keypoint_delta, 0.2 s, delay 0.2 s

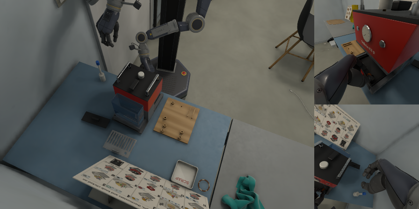R -176 685 693, 0 100 0, -53 0 -85, 15, tips 15 31 125, 23 61 126, 6 61 125, -10 40 66, -21 39 59. L -57 985 693, -39 81 -44, -75 0 66, 0, tips 16 -38 124, 17 -57 125, 6 -45 63, -10 -43 56, -22 -41 51. Base. Camera 1068, 3 88 48, 100 -4 0

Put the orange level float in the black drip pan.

R500500500498500496503500504t500499499i500500500m500500500r500500500l500500500 L498501497502502502502502501t501489496i502511496m500500500r500500500l500500500 B500500500
